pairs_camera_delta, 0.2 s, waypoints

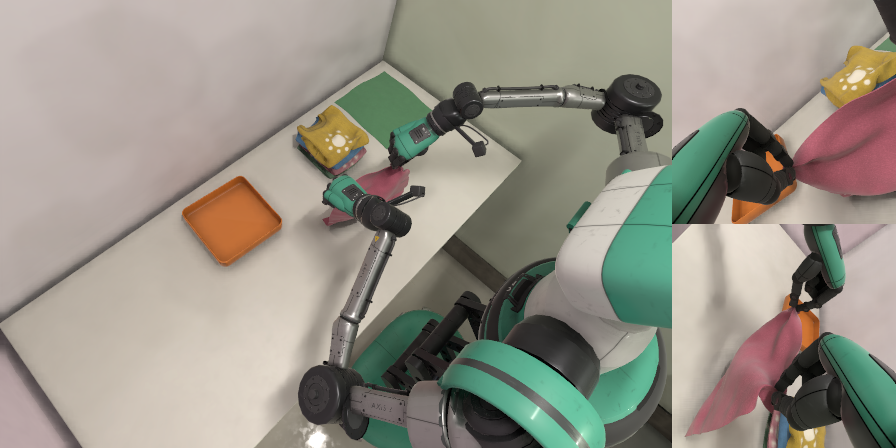R 155 -149 979, -21 29 93, -86 40 -32, 0, tips 15 40 123, 17 54 124, 6 45 63, -10 43 56, -22 42 51. L 8 -53 933, -26 25 93, 55 83 -7, 0, tips 14 -42 123, 17 -54 124, 7 -45 63, -10 -43 56, -22 -42 51. Base. Camera 992, 10 -46 -88

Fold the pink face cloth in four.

R: position x=+7 y=+8 z=+1 rotation rx=-0.2 ry=+0.4 rz=+0.5 thumb thumb_x=+3 thumb_y=+25 thumb_z=-12 index index_x=+5 index_y=-24 index_z=-13 middle middle_x=+0 middle_y=-1 middle_z=+1 ring ring_x=+0 ring_y=-1 ring_z=+1 little little_x=+1 little_y=+0 little_z=+1 | L: position x=+2 y=+8 z=+0 rotation rx=-0.5 ry=+0.3 rz=+0.2 thumb thumb_x=+4 thumb_y=-24 thumb_z=-12 index index_x=+5 index_y=+25 index_z=-13 middle middle_x=+0 middle_y=+0 middle_z=+0 ring ring_x=+0 ring_y=+0 ring_z=+0 little little_x=+0 little_y=+0 little_z=+1 | base forward=+1 left=+0 turn_left=+0.0
